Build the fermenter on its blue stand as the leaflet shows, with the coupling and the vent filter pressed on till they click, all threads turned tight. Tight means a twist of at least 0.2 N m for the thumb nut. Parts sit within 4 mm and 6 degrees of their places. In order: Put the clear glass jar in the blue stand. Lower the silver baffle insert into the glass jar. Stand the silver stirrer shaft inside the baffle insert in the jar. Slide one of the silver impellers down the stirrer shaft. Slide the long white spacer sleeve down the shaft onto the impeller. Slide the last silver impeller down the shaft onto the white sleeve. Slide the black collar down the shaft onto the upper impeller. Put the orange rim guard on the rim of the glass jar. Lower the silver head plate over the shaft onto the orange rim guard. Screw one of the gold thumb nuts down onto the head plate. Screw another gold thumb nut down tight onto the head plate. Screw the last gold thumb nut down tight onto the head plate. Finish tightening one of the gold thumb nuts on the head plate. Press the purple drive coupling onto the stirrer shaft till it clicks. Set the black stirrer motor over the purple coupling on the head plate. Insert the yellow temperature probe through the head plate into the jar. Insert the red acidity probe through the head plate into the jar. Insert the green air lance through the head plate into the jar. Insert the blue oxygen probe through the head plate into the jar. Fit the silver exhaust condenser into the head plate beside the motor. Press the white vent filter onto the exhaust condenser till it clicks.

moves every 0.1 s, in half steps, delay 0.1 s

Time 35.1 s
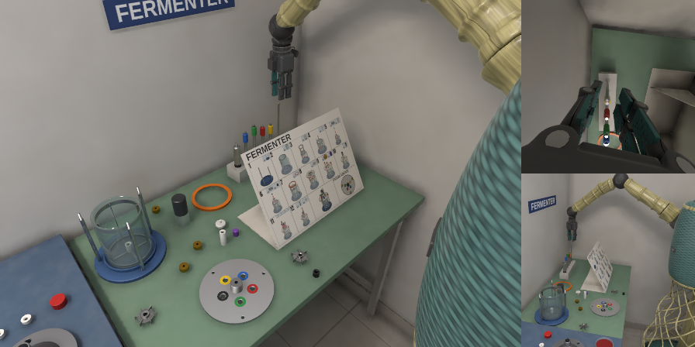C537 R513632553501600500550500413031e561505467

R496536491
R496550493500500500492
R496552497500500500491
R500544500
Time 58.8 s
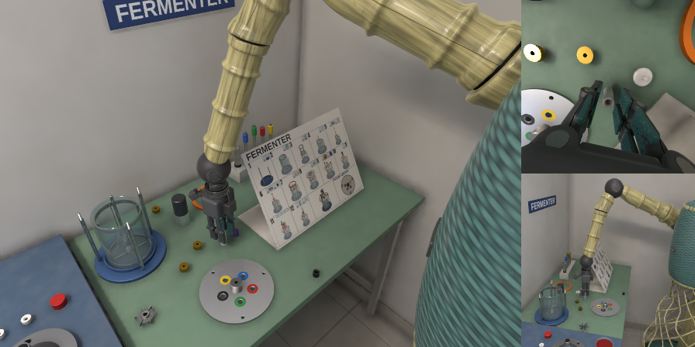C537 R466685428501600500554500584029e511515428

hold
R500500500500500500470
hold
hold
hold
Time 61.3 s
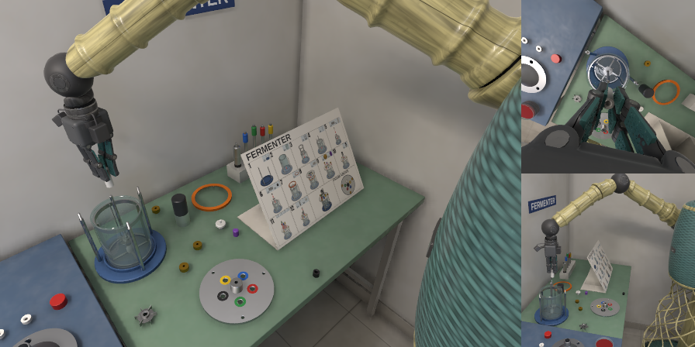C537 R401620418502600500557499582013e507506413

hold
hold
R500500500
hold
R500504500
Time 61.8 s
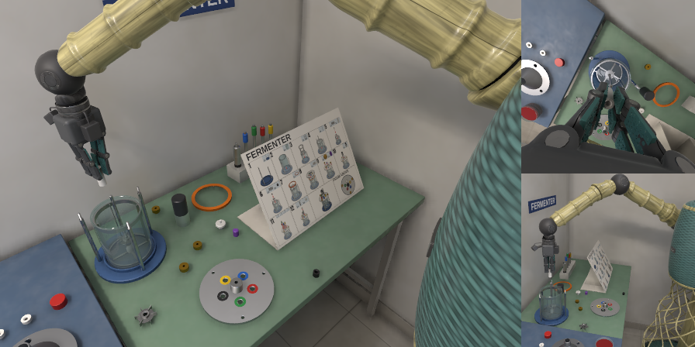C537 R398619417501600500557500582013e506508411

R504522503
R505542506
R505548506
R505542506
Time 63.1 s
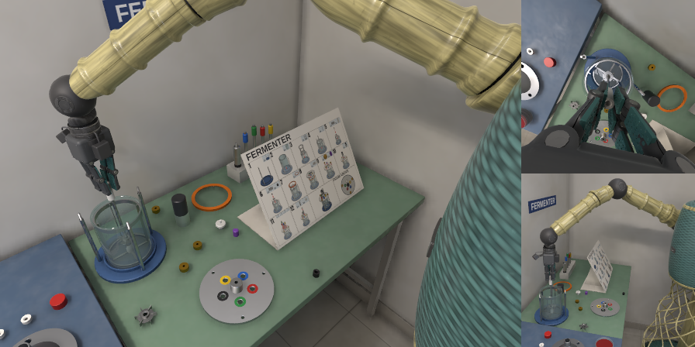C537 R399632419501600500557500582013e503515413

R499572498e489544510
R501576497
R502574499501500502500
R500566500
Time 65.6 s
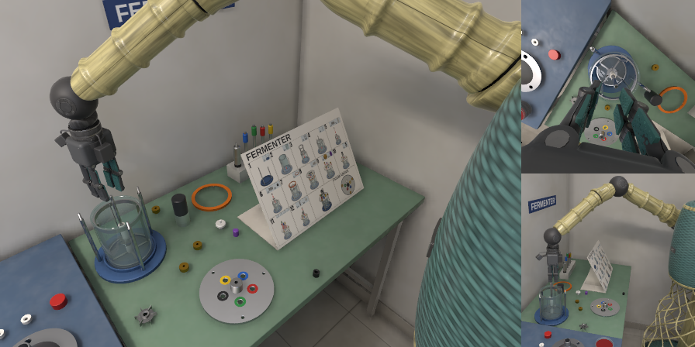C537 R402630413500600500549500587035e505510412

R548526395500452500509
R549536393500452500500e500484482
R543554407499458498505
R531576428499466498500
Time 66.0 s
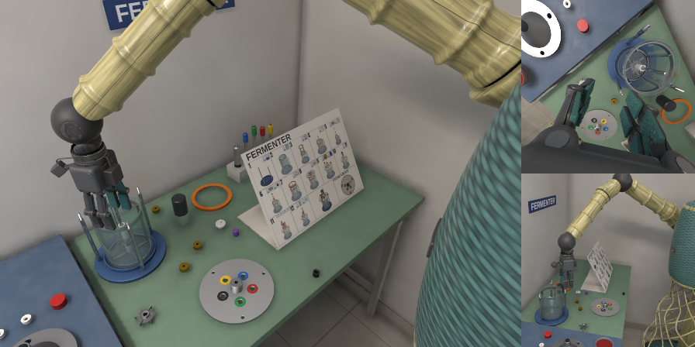C537 R412634392500600500518500598054e506504407

R525600447497474499503
R520616454498478501500
R520624459500480500503
R519624461500482500500e463578480
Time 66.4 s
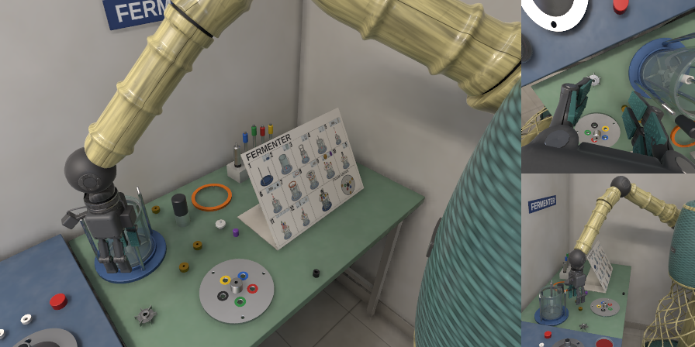C537 R418655379501600499496501600063e500513403

R517614462500484500503e467578483
R514594470500486500500
R510566479501490502500
R508542485501494502500
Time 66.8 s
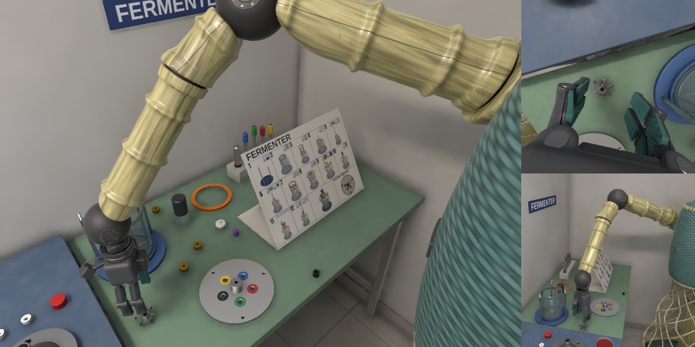C537 R422679371501600500484501599069e493529399

R504520491
hold
hold
hold
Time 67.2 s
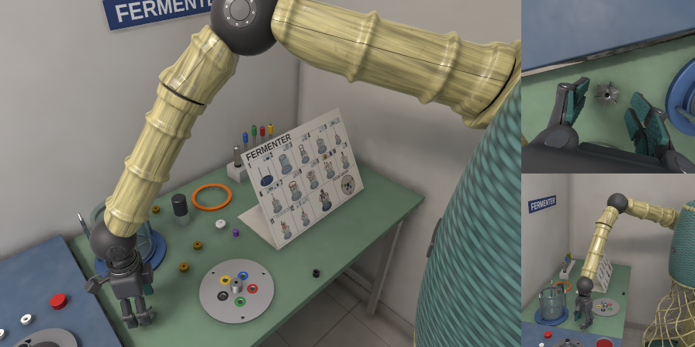C537 R423685369501600500481500598069e491533397

hold
R504516500500496500496
R507534501500492500488
R506536499
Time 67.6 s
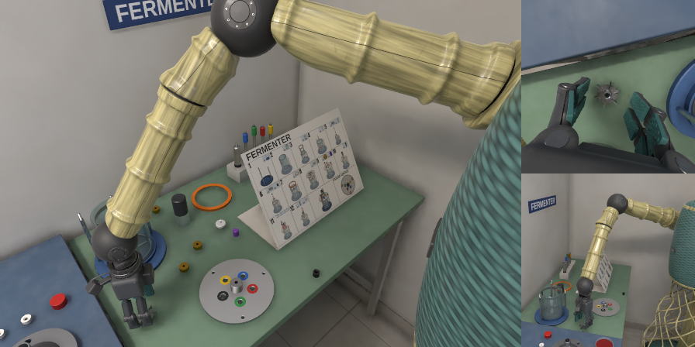C537 R423687369501600500479500598062e491533397

R502526499
R501514497
hold
hold
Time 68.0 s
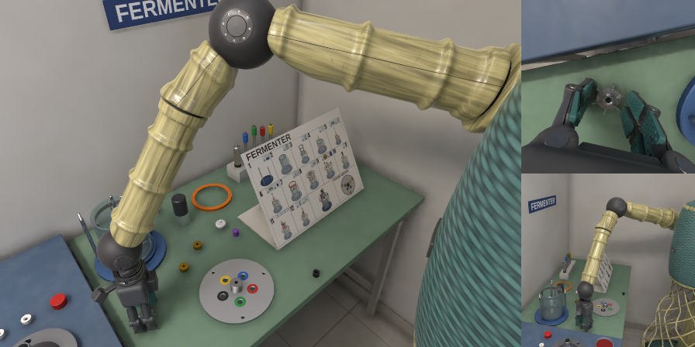C537 R424692369501600500478500598057e490538397

R500498500500500500460
R500498500500500500460
R500500500500500500460
R500500500500500500490
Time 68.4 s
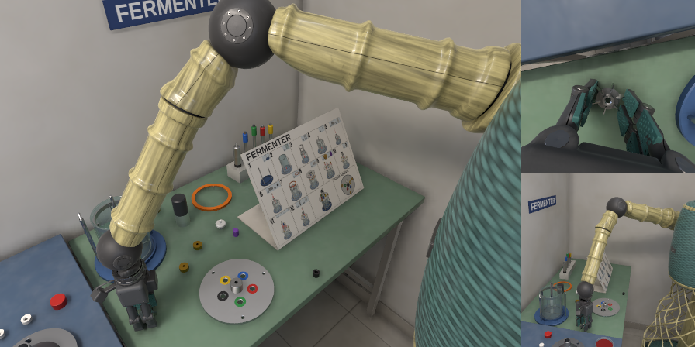C537 R424692369501600500478500598044e490538396

R500500500500500500490
R500500500500500500490
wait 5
R498478505
R496452511500498500500
R489422519500494500500e521452532
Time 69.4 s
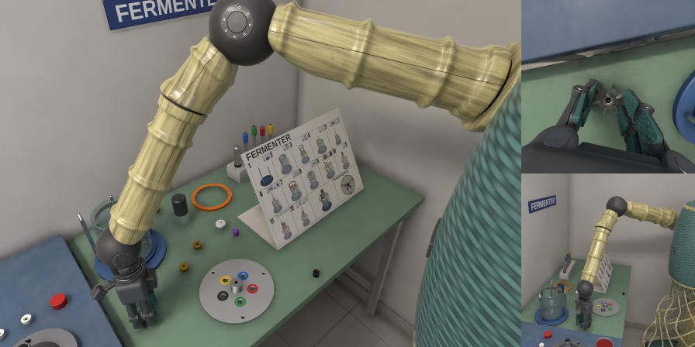C537 R423689370500600500478500597044e490537397

R487402527500492500500
R483384538499490498500
R482380540499488498500
R480376539499488498500
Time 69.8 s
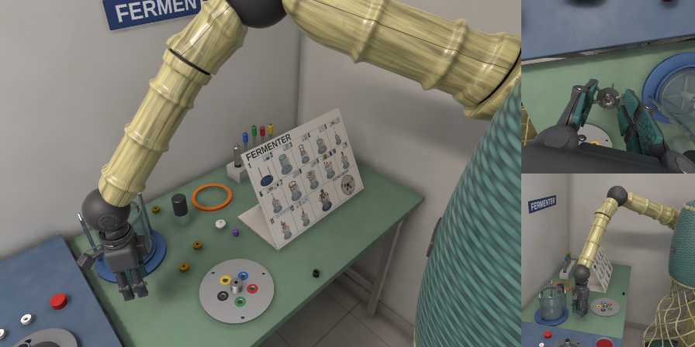C537 R420667376500600500471500596044e496524404

R480378541500488500500e541442542
R479382547500488500500
R475394553500486500500
R466412571499480498500
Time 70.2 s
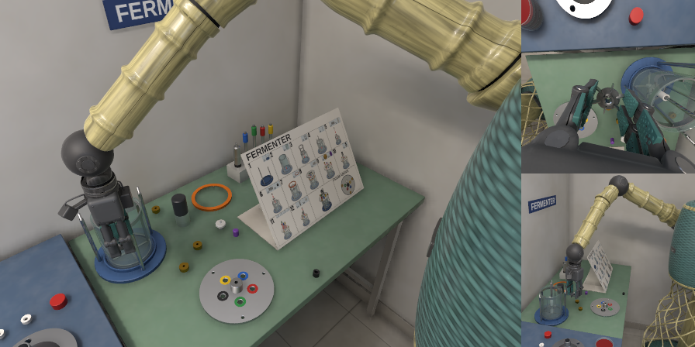C537 R416642386500600500462500593044e505510412

R456430587499476498500
R450444601500472500500e514528551
R450450601501472502500e509532545
R459456588500476500500e505530531
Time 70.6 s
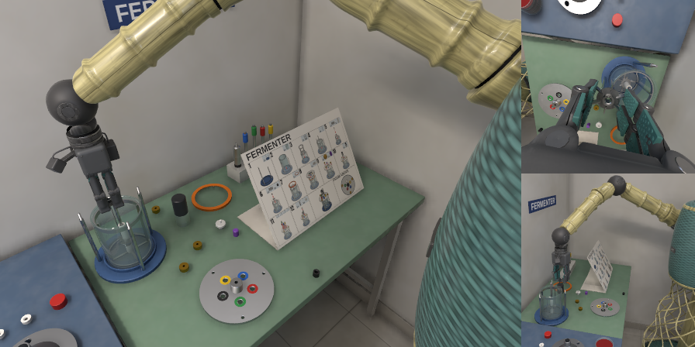C537 R407628402501600499448501585044e510511422

R467462568503480501500e501522520
R479478542503488501500e498516510
R488488524501494502500
R494496510500496500500
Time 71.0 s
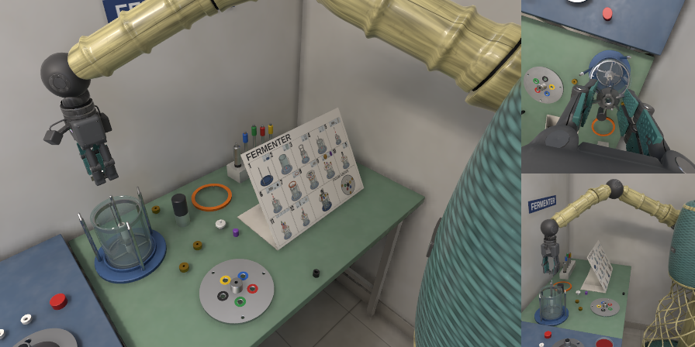C537 R400620418501600500436501577044e510516427

hold
hold
hold
hold
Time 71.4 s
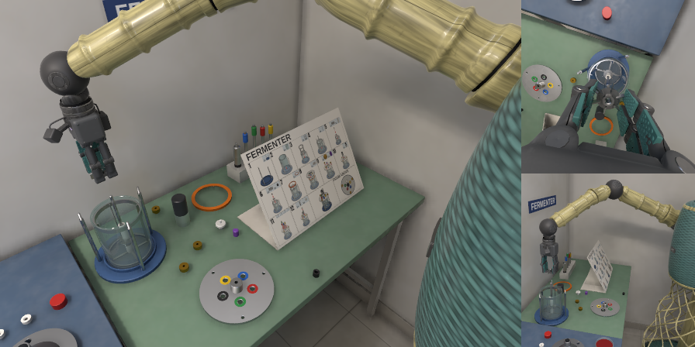C537 R399620419501600500435501576044e510517428

R501518502
R501540502
R500560500
R500564500
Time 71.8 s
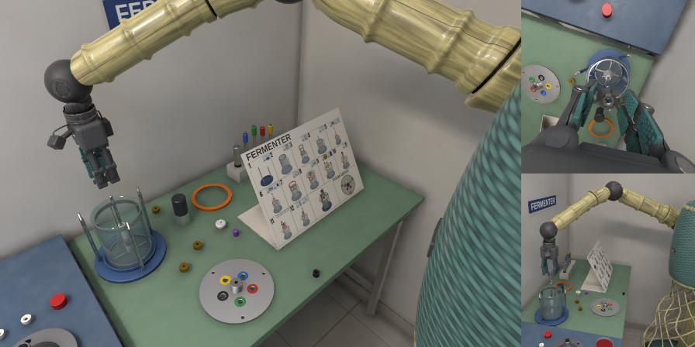C537 R399624419501600499435501576044e509519428

R502554499
R502538499
R502524499
R502520499
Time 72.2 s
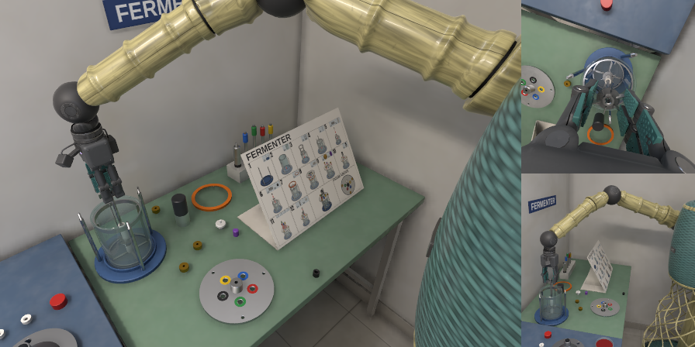C537 R399636419501600499435501576044e507525428

R500512500
hold
hold
hold
R501524497
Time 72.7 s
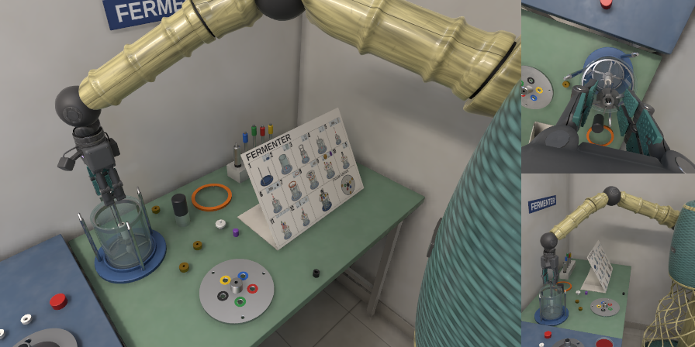C537 R399638419501600499435501576044e506527428

R501548497e492530502
R501572497502500499500e487546502
R500584500
R500584500
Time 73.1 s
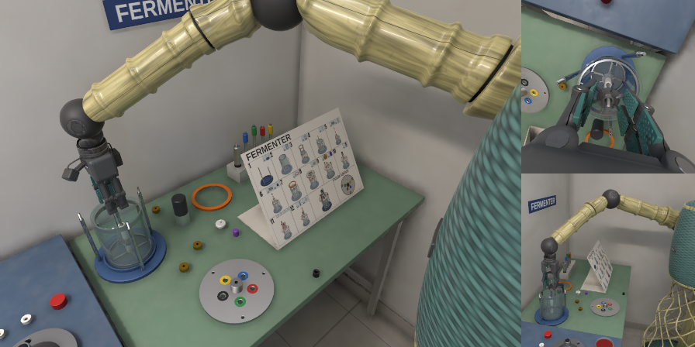C537 R400647419501600500435500576044e505531428

R500574500
R502556499
R502538499
hold
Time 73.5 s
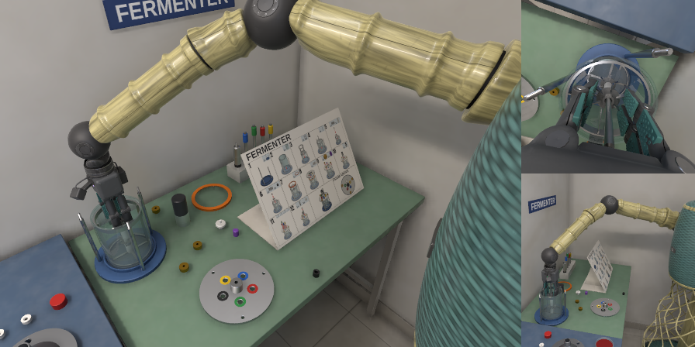C537 R399659419501600500435500576044e502540427

R502512499
hold
hold
R500488500
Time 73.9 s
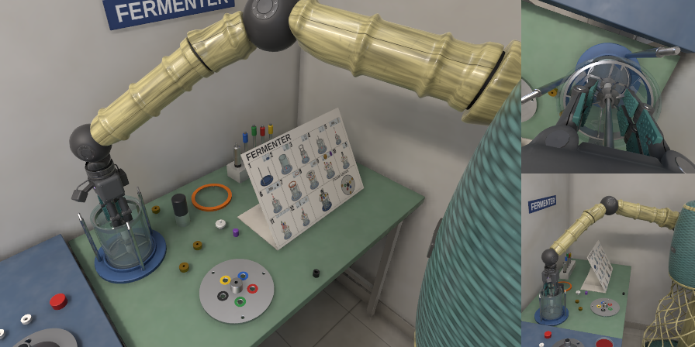C537 R400660419501600500435500576044e502541427

R500470500
R498450501
R501444497
R502444499
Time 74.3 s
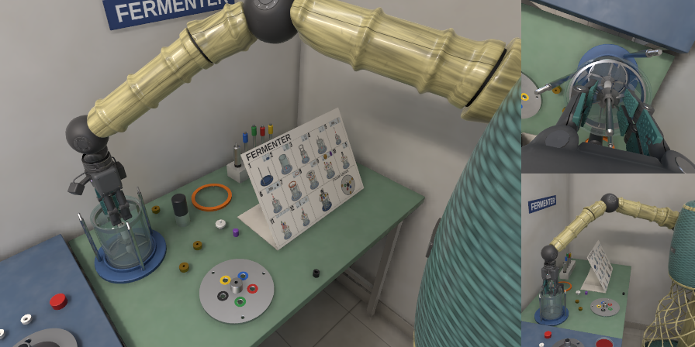C537 R399653419501600500435500576044e503537427

R500446500e513470507
R498446501
R500446500
R499446498
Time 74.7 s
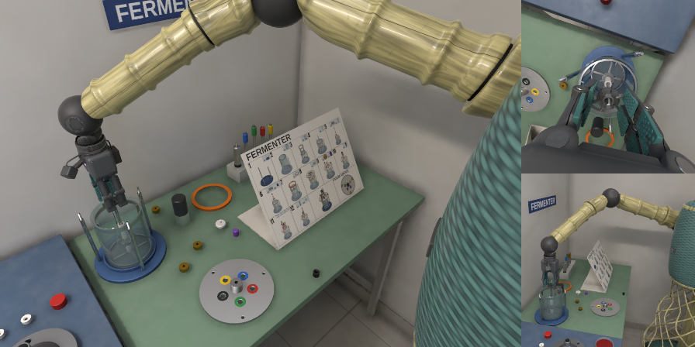C537 R399641419501600500435500576044e505530428

R501444497
R500444500
R500446500
R500446500
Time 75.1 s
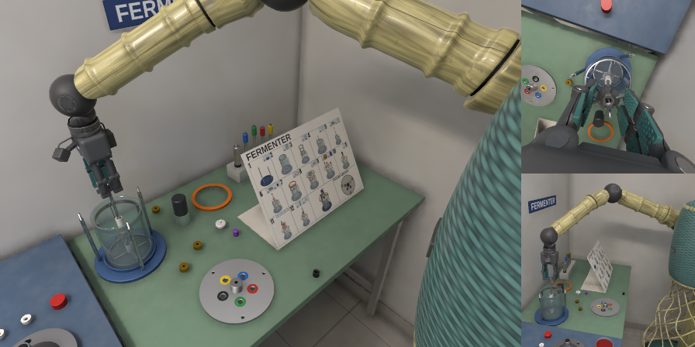C537 R399630419501600500435500576044e508522427

R500448500e512480505
R500458500e509484504
R501470502
R500484500
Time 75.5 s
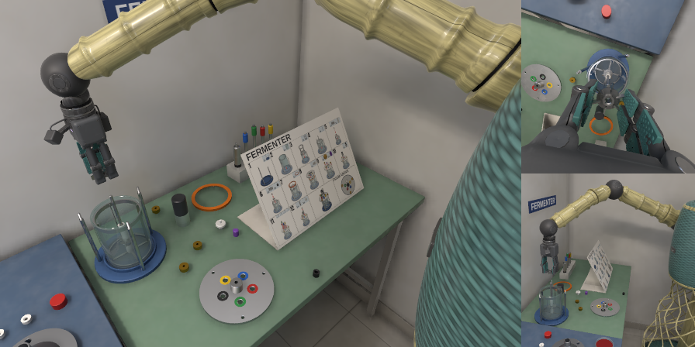C537 R399620419501600500435500576044e510517427

hold
hold
hold
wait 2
R500518500
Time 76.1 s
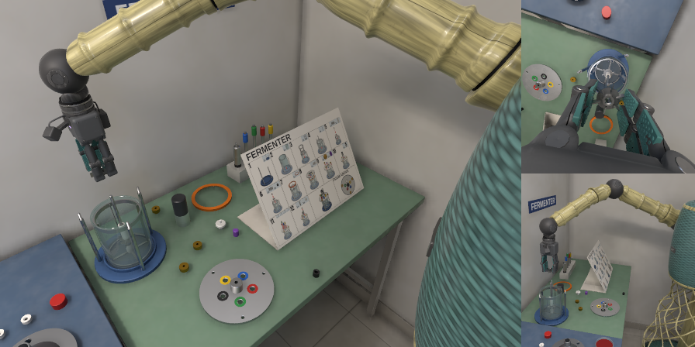C537 R399619419501600500435500576044e510516427

R500542500
R500564500
R500570500
R500558500
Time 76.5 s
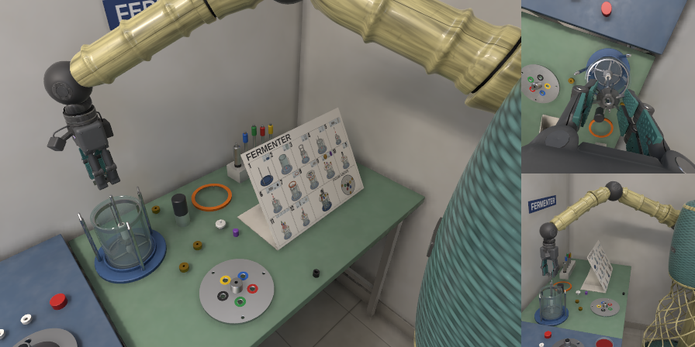C537 R399627419501600500435501576044e508520427

R502542499
R501526497
R501520497
R500512500
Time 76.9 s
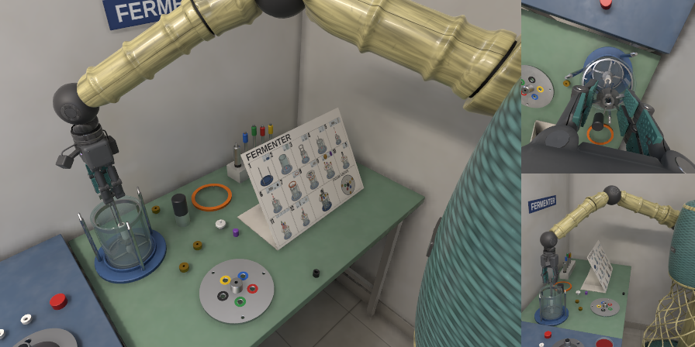C537 R399637419501600500435500576044e506526427

R500504500
hold
hold
R502520499e498516505
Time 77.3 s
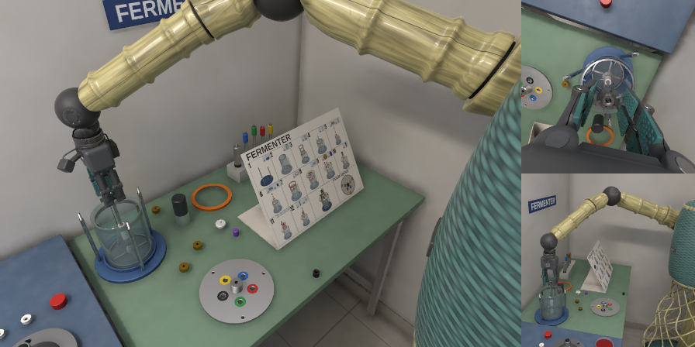C537 R399639419501600500435500576044e506527427

R502542499e494530505
R500564500e487542502
R499582498
R501586497
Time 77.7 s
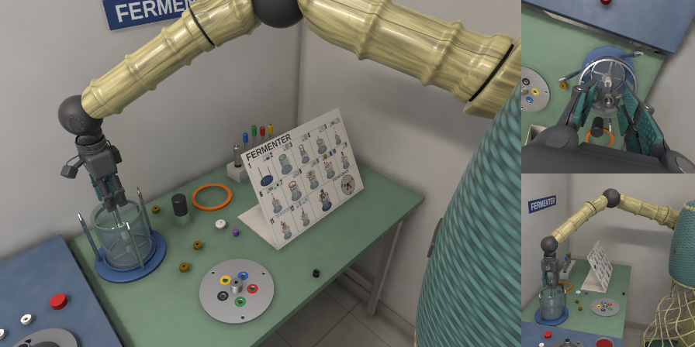C537 R399645419501600500435500576044e505531428

R502574499
R503554501
R502538499
R500522500
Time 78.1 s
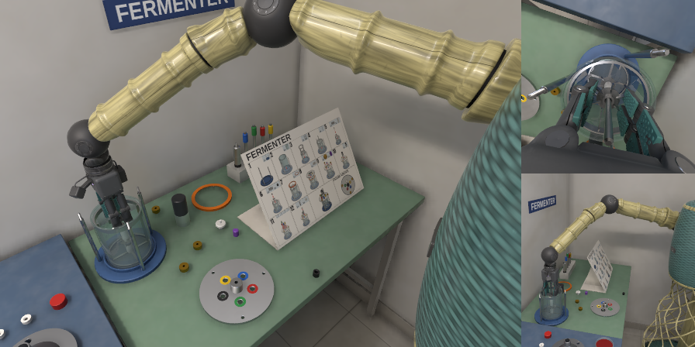C537 R400658419501600500435500576044e502539427

hold
hold
hold
R502490499
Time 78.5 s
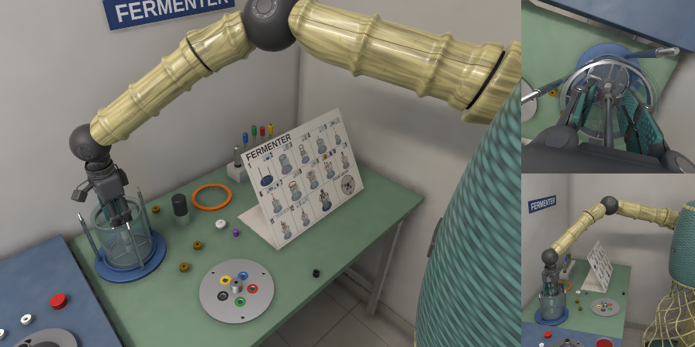C537 R399660419501600500435500576044e502540426

R500470500
R498450501
R502442499e512466505
R502444499e513470507
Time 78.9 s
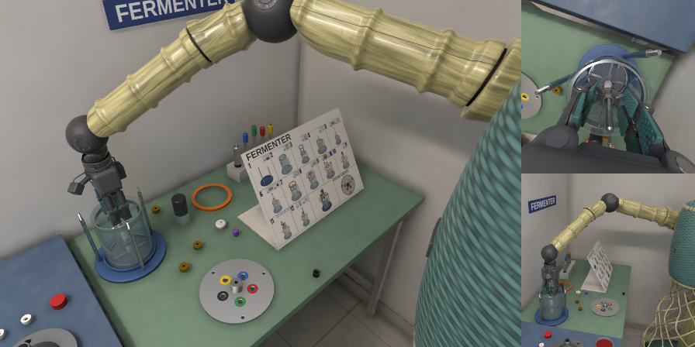C537 R399654419501600500435500576044e503536427

R498446501
R498448501
R499446498
R501442497
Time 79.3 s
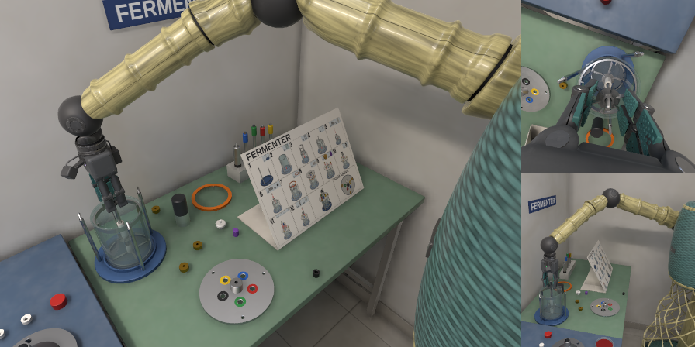C537 R399643419501600500435500576044e505530427

R502444499
R500446500
R500446500
R500448500e511476504
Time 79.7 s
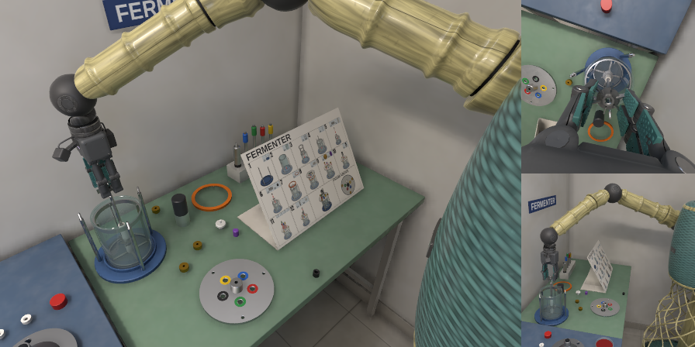C537 R399630419501600500435500576044e508522427

R500450500e512480505
R500458500
R500468500
R499484498
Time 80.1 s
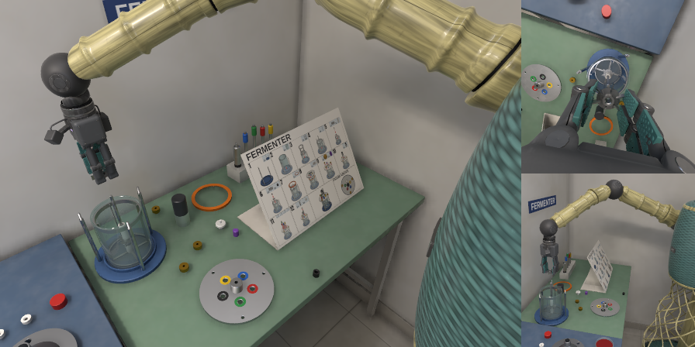C537 R400620419501600500435500576044e510517427

hold
R500500500
hold
R500502500
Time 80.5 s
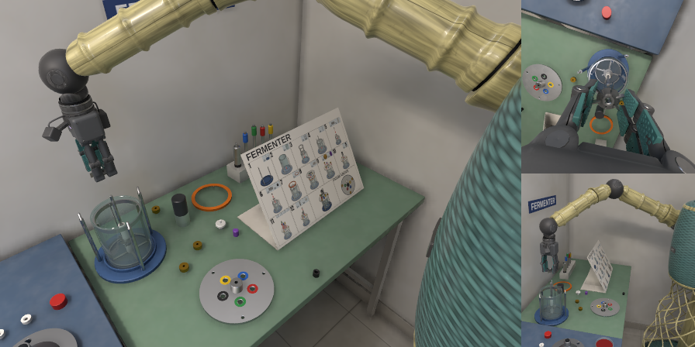C537 R399619419501600500435500576044e510516427

R502518499
R500540500
R500562500
R500572500
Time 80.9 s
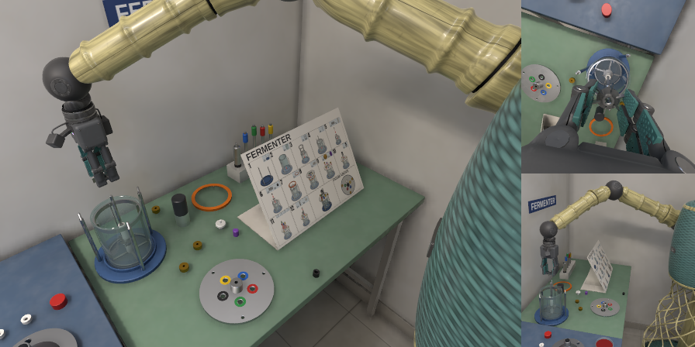C537 R399624419501600500435500576044e509518427

R500560500
R502542499
R502526499
R502520499
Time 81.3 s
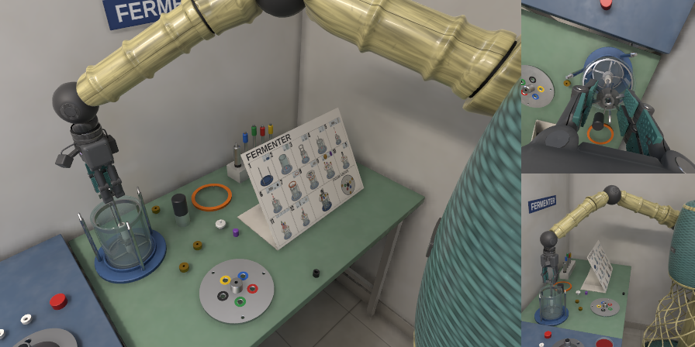C537 R399636419501600500435500576044e507525427

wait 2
R500504500
hold
R502508499
R501524497e496518504
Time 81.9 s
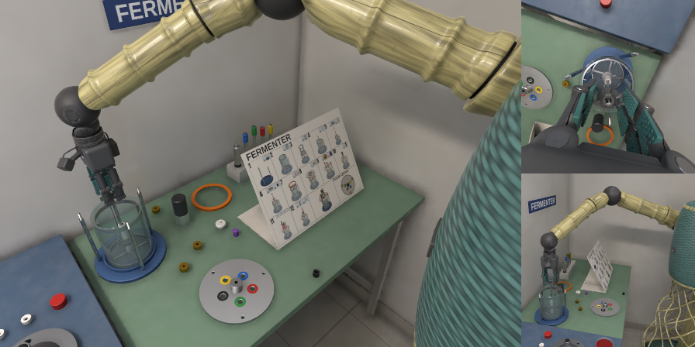C537 R399638419501600500435500576044e506526427

R501546497e491532504
R502572499e487544502
R500586500e483552497
R500584500e484550495
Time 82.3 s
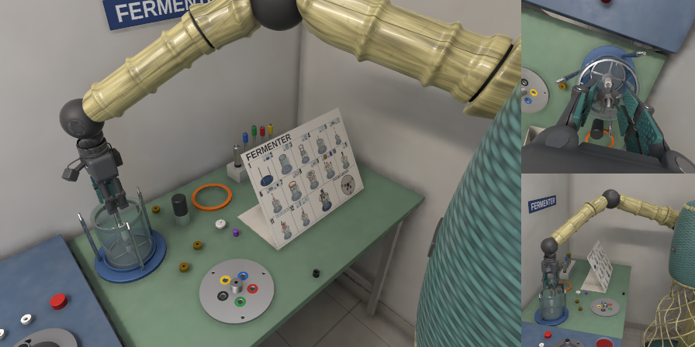C537 R400647419501600500435500576044e505531428

R502574499e487546497
R502556499
R502538499
R500522500
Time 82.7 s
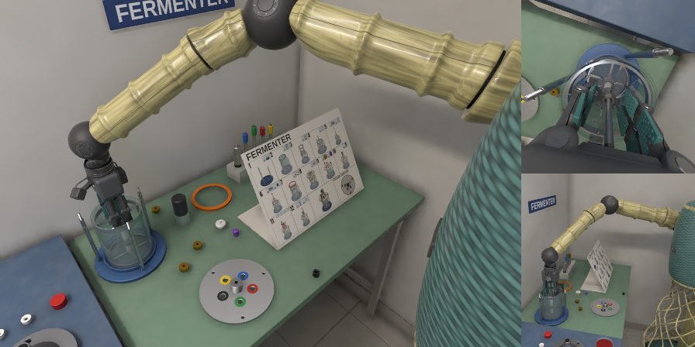C537 R399659419501600500435500576044e502540427

hold
R502508499
hold
hold
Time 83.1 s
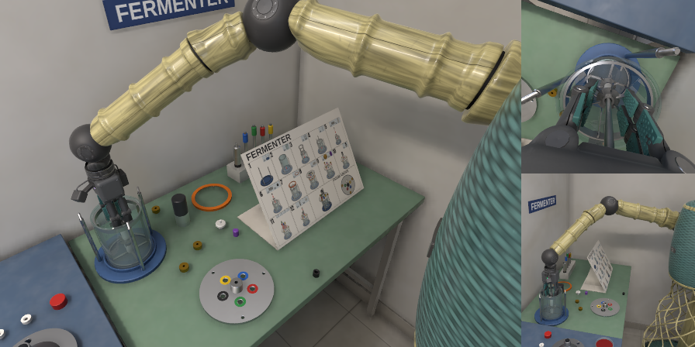C537 R399660419501600500435500576044e502541427

R500488500
R500470500
R500450500
R502442499
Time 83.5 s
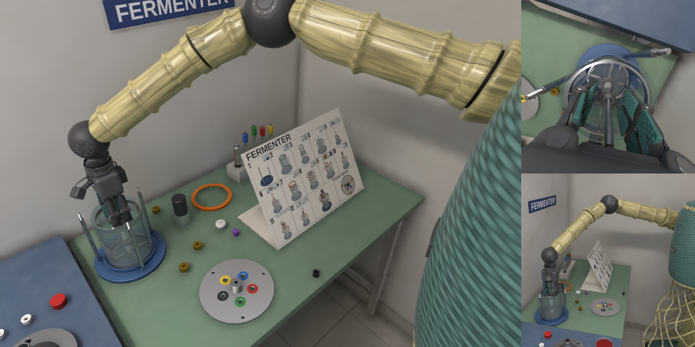C537 R399658419501600500435500576044e503539427

R502442499
R498444501
R498446501e511472504
R500446500e512474505
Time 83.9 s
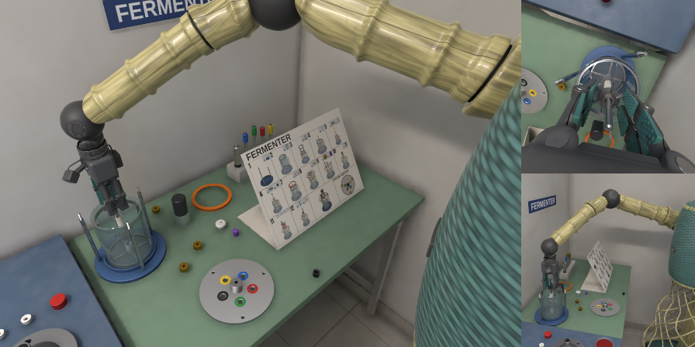C537 R399644419501600500435500576044e505531427

R502446499e511472504
R501444497
R499444498
R500448500
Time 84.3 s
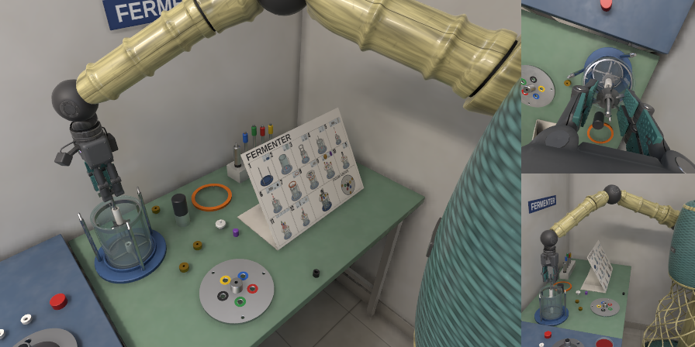C537 R400633419501600500435500576044e507524428

R500446500
R502448499
R500454500
R500466500
